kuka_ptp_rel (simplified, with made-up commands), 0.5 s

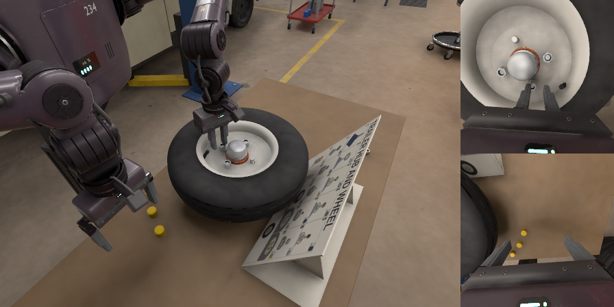R joints 134 66 -134 136 -76 10 -11, 338 -260 221, -1 1 -100, -25 -97 -1, 110. L joints 111 19 -119 112 -63 10 -36, 402 52 170, 0 0 -100, -60 -80 0, 25. Torso joints 785. Base. Camera 624 -442 664, -25 66 -71, 95 32 -4

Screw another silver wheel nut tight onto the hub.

R: PTP_REL {A1 0.01, A2 0.34, A3 -0.18, A4 -0.09, A5 -0.05, A6 -0.16, A7 -0.39}
L: PTP_REL {A1 1.32, A2 -8.38, A3 -0.91, A4 -4.96, A5 3.26, A6 3.32, A7 -17.72}
SET_base({forward 0.1, left 0.1, turn_left 0.09})
